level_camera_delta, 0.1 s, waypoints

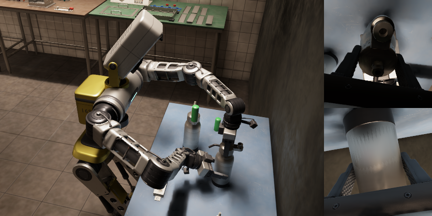R 289 971 936, 90 42 9, -10 0 100, 77. L 292 848 937, 0 100 0, -28 0 -96, 59. Base. Camera 1050, 2 57 82, 100 -3 0

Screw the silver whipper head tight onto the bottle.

R500500500500500500490 L500499500500554500490 B500500500
